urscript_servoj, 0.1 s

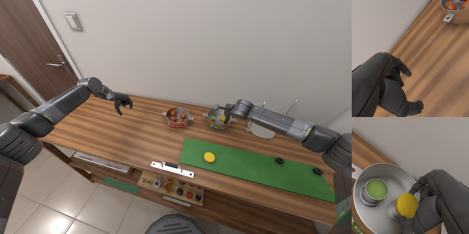R joints 75 58 -82 94 36 -61 70, 599 -365 50, 16 -7 -98, 92 -34 17, 30, tips 14 16 124, 15 76 125, 6 45 65, -10 42 57, -22 42 52. L joints 85 34 -77 55 95 -58 -25, 671 226 98, 0 0 -100, -76 65 0, 35, tips 15 -12 124, 15 -81 125, 6 -43 74, -10 -40 66, -21 -39 60. Torso joints 264. Base. Head -6 39. Camera 111 -9 539, 73 -8 -68, -10 -99 1
servoj([1.3107, 1.0124, -1.4242, 1.6417, 0.6196, -1.0701, 1.2297]) # right
rq_move(176) # right
set_thumb([0.014, 0.016, 0.124]) # right
set_index([0.015, 0.076, 0.125]) # right
set_middle([0.006, 0.045, 0.065]) # right
set_ring([-0.010, 0.042, 0.057]) # right
set_little([-0.022, 0.042, 0.052]) # right
servoj([1.4889, 0.5941, -1.3525, 0.9563, 1.6510, -1.0131, -0.4363]) # left
rq_move(161) # left
set_thumb([0.015, -0.012, 0.124]) # left
set_index([0.015, -0.081, 0.125]) # left
set_middle([0.006, -0.043, 0.074]) # left
set_ring([-0.010, -0.040, 0.066]) # left
set_little([-0.021, -0.039, 0.060]) # left
set_torso([0.264])
set_base([0.000, 0.000, 0.0000])
set_head([-0.1020, 0.6831])

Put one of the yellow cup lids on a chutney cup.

servoj([1.3572, 0.9887, -1.4532, 1.5755, 0.7331, -1.0701, 1.1573]) # right
rq_move(217) # right
set_thumb([0.015, 0.023, 0.123]) # right
set_index([0.016, 0.069, 0.125]) # right
set_middle([0.006, 0.044, 0.065]) # right
servoj([1.4867, 0.5930, -1.3526, 0.9542, 1.6514, -1.0117, -0.4380]) # left
set_index([0.015, -0.082, 0.125]) # left
set_middle([0.006, -0.044, 0.074]) # left
set_torso([0.265])
set_base([0.000, 0.000, -0.0003])
set_head([-0.1034, 0.6832])
